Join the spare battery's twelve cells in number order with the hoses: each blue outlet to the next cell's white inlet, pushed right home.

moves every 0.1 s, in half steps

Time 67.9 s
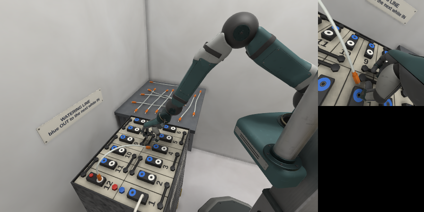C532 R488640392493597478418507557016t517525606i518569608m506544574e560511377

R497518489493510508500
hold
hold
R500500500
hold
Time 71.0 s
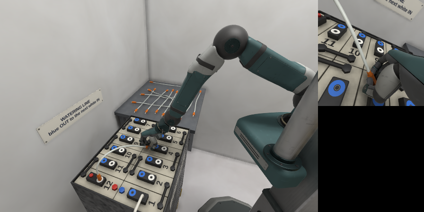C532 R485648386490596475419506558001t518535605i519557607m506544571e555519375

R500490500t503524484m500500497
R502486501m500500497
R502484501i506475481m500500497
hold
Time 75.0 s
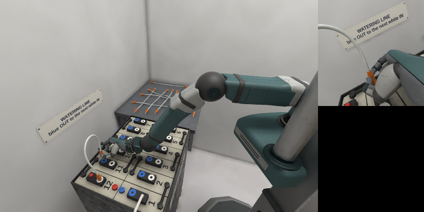C532 R432636366422538450444494583001t519535606i518557608m507545562e543551364

R506502494512496504500
R502502496508498502500
hold
Rt501523485i506475479
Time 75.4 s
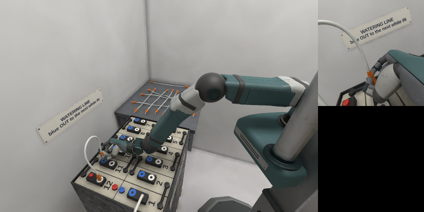C532 R433637366423540451443488581001t519535606i518557608m507545562e543551364

hold
hold
R503502499502500505500
R503506499504500509500
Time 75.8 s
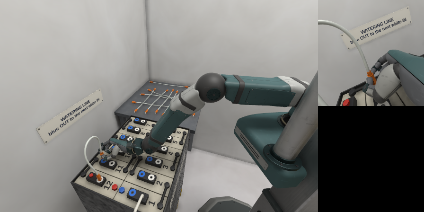C532 R433637365422539451443487581001t518535606i519557608m507545562e543552364

R502508501504500509500
R500504500503500506500
R500506500
R500508500
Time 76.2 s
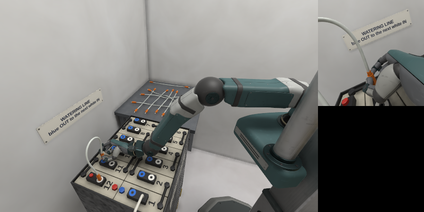C532 R433638365421536451443483580001t518535606i519557608m507545562e543555364

R500508500
R502506501
R502506501
R501508503
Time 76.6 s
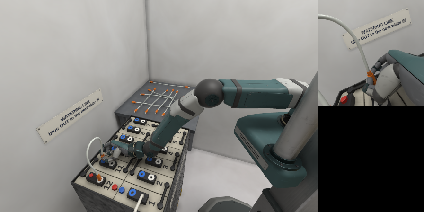C532 R433640365421536451443483580001t518535606i519557608m507545562e543557364

hold
R500504500
hold
hold
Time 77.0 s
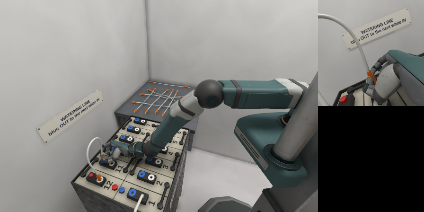C532 R433640365420536451443483580001t518535606i519557608m507545562e543557364

R500508500
R500512500
R503516499
R503518499
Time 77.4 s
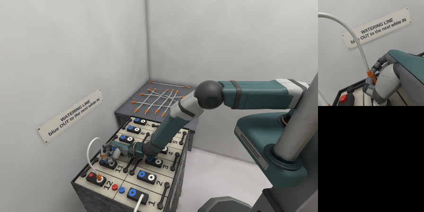C532 R433641365420536451443483580001t518535606i519557608m507545562e543558364

R504520497500500500500
R504522497
R504526497
R505530498
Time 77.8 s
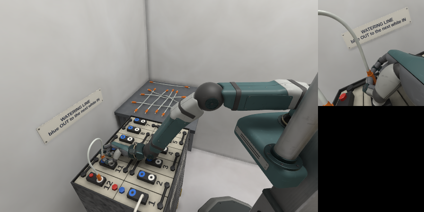C532 R433642365420535451443482580001t519536605i519558608m507545562e542560364

R505532498t503524484i506475481
R504532500
hold
hold
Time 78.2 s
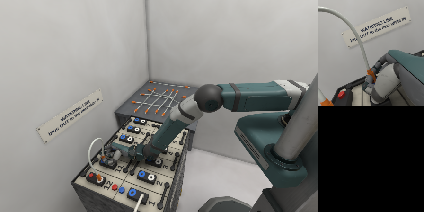C532 R433643365420536451443482580000t521537604i518558608m507545562e543561364

hold
R505520498
R505518498
R503510499
R500500500
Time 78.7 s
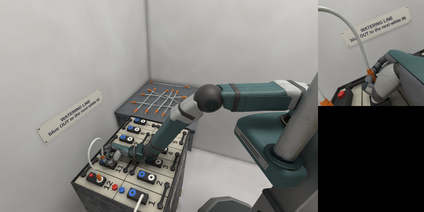C532 R433643365420536451443482580000t521537604i518558608m507545562e542561364

R499498502
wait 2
Rt500515491i504482488
Rt500504498i501495498
Rt500499500i500501500
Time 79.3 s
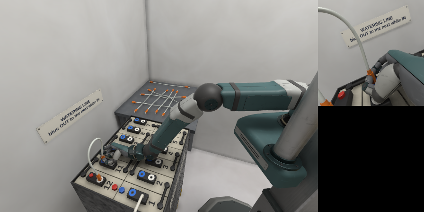C532 R433643365420536451443483580000t521536604i518558609m507545562e542560364

Rt500496502i499503500
Rt499493500i499507499m500500501
Rt497486501i499512498m500499506
Rm500500507
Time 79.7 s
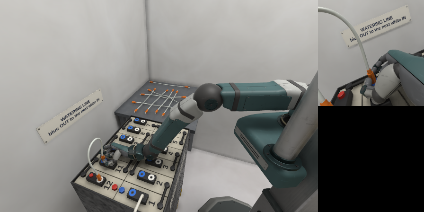C532 R433643365421536451443483580012t520529605i517566608m507544564e542561364

Rt498495501i500505499m500500506
Rt499500501m500500506
Ri500499500m500499505
R505496503501500498500t499501500
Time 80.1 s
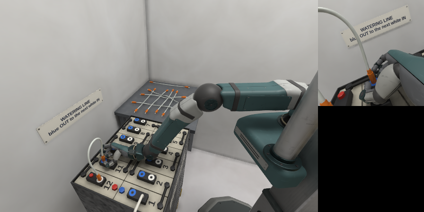C532 R433643365420536451443483580019t518523606i517571607m507544572e543561364

R520486513504502493500
R540472526507502488500m500500501
R561458538510504481500
R577452546513504475500
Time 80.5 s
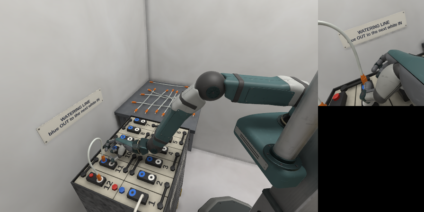C532 R440639370423545455443484581018t517524606i517570607m507543574e544548366

R584448550513504473500
R586450551512504470500
R586450551512504470500
R586450551512504470500
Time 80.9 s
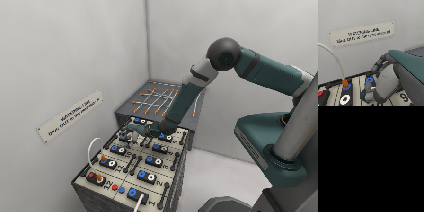C532 R458629381432563462443488581018t517524606i517570607m507543574e551524371

R586452551510504469500
R586452551508504468500
R586452551507502470500
R586454551507502470500
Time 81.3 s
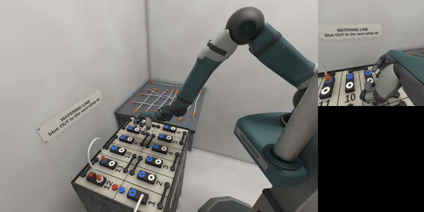C532 R476620392446577467443494582018t517524606i517570607m507543574e564506375

R587454554506502469500
R587454554503504470500
R587454554503504470500
R587454554501502469500
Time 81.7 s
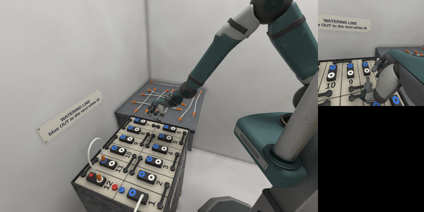C532 R494611402462588471445503583018t517524606i517570607m507543574e579493376

R586454556499504468500
R588454557498504470500
R588456557497504471500
R588456557495504472500
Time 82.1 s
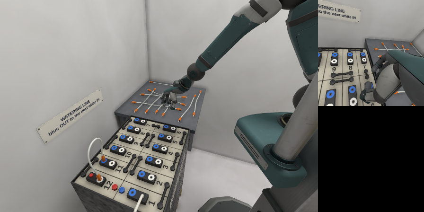C532 R512602413479593471449515584018t517524606i517570607m507543574e592485376

R587454558493504471500
R588454559490504472500
R588456559489506474500
R583458556490506476500
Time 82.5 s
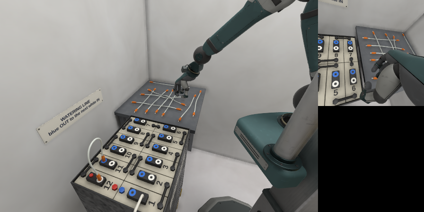C532 R530593423496594466456529585018t517524606i517570607m507543574e602481376

R571464550492506482500
R552474538493504487500
R530486521
R511494508497500496500
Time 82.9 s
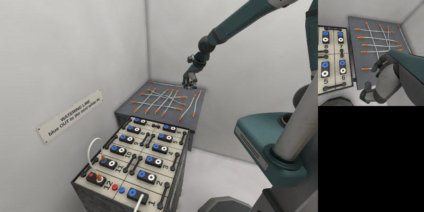C532 R541587430503592461462537585018t517524606i517570607m507543574e607480376

hold
R501500503
hold
hold
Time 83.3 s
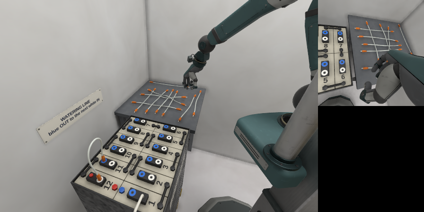C532 R541587431504592461462538585018t517524606i517570607m507543574e606480376

hold
R502502501
hold
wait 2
B500500499
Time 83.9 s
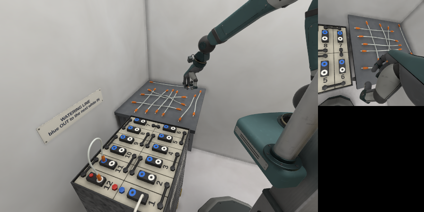C532 R542588431504592461462538585018t517524606i517570607m507543574e606480376

B500500492
B500500481
B500500469
B500500457
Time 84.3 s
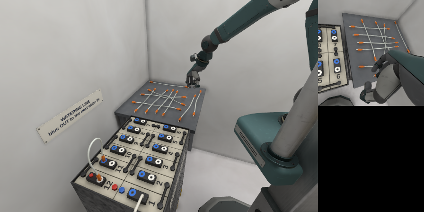C532 R547588436501592461467538587018t517524606i517570607m507543574e608480377

R502500501 B500500447
B500500438
R502500501500502500500 B500500431
B500500425
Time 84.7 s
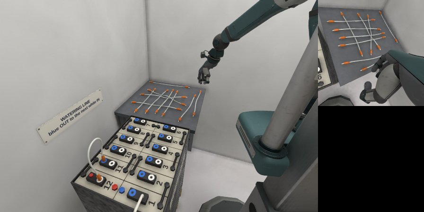C532 R566588449494592461484538591018t517524606i517570607m507543574e615480380

B500500420
B500500417
R503498499 B500500417
B500500418
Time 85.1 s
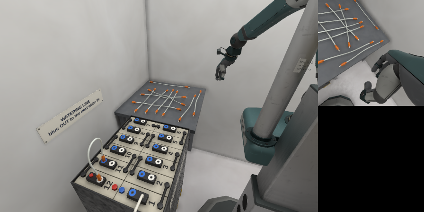C532 R593587461485592464506538592018t517524606i517570607m507543574e624480383

B500500421
R500500500 B500500426
B500500431
B500500440
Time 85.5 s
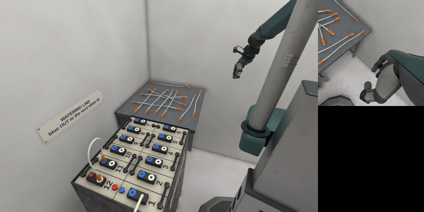C532 R619587466478592467525538589018t517524606i517570607m507543574e633480382

R500500500 B500500449
B500500460
R498500499 B500500471
B500500483
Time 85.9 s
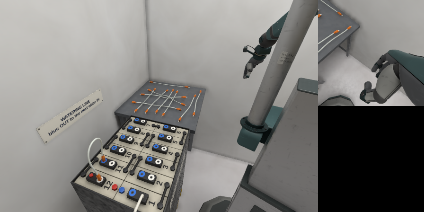C532 R632587466474592470534538586018t517524606i517570607m507543574e638480382

R498500499500498500500 B501500495
B506500506
B513500517
B522501527
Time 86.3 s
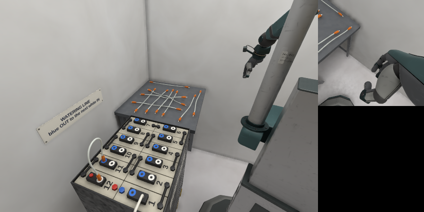C532 R631587468475592469532537587018t517524606i517570607m507543574e640480383

R501500503 B530501536
R499500502 B538501544
B545502552
B551503561
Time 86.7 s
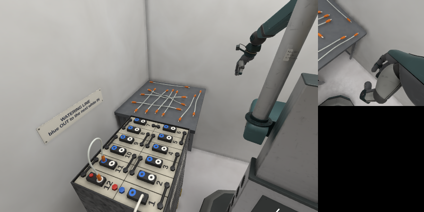C532 R624587480480592466520538591018t517524606i517570607m507543574e643480396

R499500502 B557504567
B562504571
B567504576
R499502502 B570505580
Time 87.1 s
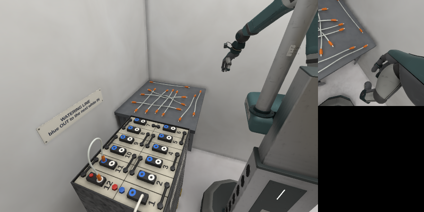C532 R610587498487592463501538593018t517524606i517570607m507543574e646480418

B572506584
B573506585
B574506585
B574506584
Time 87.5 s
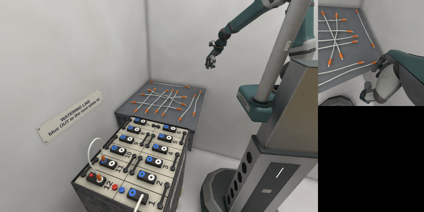C532 R589587513497592461478538590018t517524606i517570607m507543574e643480445

B572506583
B570506580
B566505576
B562505571
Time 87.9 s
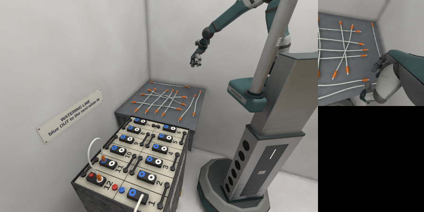C532 R566588523506592461458538582018t517524606i517570607m507543574e635480470

B557504565
B551504558
B544503549
B538502542
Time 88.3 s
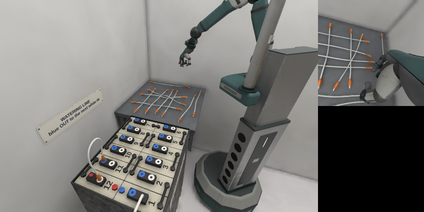C532 R549588526512592462445538574018t517524606i517570607m507543574e625480486

R503498499 B531502533
B522502525
B513501515
B506501506
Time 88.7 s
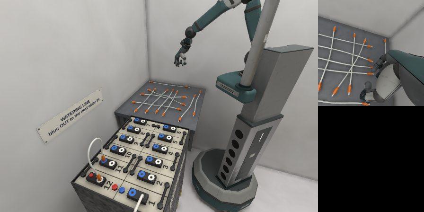C532 R542587528515592463440538571018t517524606i517570607m507543574e620480493

R503500499
hold
hold
hold
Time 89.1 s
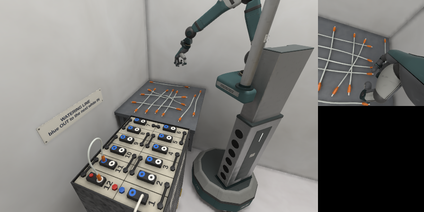C532 R542588528515592463440538571018t517524606i517570607m507543574e619480494

hold
hold
hold
hold
hold
